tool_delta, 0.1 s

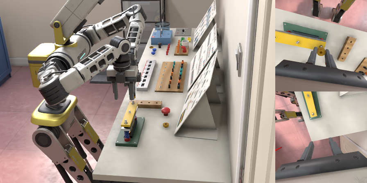R -89 697 1356, 0 100 0, 99 0 -16, 51. L -68 839 1636, 0 100 0, 16 0 99, 26. Base. Camera 986, -2 45 89, 100 5 0

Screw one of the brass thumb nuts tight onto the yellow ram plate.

R500500500 L500500505500500500490 B500500500
